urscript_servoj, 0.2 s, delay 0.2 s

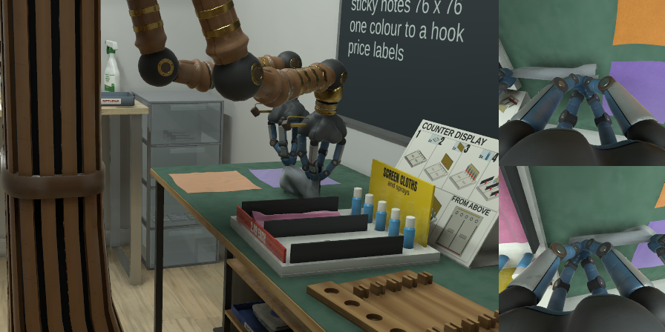R joints -4 18 -32 78 18 -87 -10, 597 80 108, 0 18 -98, 71 70 13, 0, tips 0 -10 180, 13 -3 182, -1 8 183, -13 1 180. L joints -3 8 12 88 8 -98 -53, 597 263 107, 0 -17 -99, -71 70 -12, 0, tips 0 10 180, 11 2 182, -2 -7 182, -14 -1 180. Torso joints 643. Base. Camera -239 -1584 548, 35 91 -23, 94 -35 4
servoj([-0.0749, 0.3158, -0.5560, 1.3548, 0.3084, -1.5147, -0.1692]) # right
rq_move(255) # right
set_thumb([0.000, -0.010, 0.180]) # right
set_index([0.013, -0.003, 0.182]) # right
set_middle([-0.001, 0.008, 0.183]) # right
set_ring([-0.013, 0.001, 0.180]) # right
servoj([-0.0467, 0.1417, 0.2070, 1.5431, 0.1406, -1.7052, -0.9287]) # left
rq_move(255) # left
set_thumb([0.000, 0.010, 0.180]) # left
set_index([0.011, 0.002, 0.182]) # left
set_middle([-0.002, -0.007, 0.182]) # left
set_ring([-0.014, -0.001, 0.180]) # left
set_torso([0.643])
set_base([0.000, 0.000, 0.0000])

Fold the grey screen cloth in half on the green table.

servoj([-0.0639, 0.2268, -0.5643, 1.4221, 0.2618, -1.5072, -0.1637]) # right
set_thumb([0.000, 0.014, 0.165]) # right
set_index([-0.024, 0.000, 0.156]) # right
set_middle([0.000, -0.031, 0.157]) # right
set_ring([0.020, 0.000, 0.157]) # right
servoj([-0.0487, 0.0498, 0.2048, 1.6059, 0.1562, -1.6808, -0.9270]) # left
set_thumb([0.000, -0.013, 0.165]) # left
set_index([-0.024, 0.000, 0.156]) # left
set_middle([0.000, 0.031, 0.158]) # left
set_ring([0.018, 0.000, 0.158]) # left
set_base([0.000, 0.000, 0.0001])
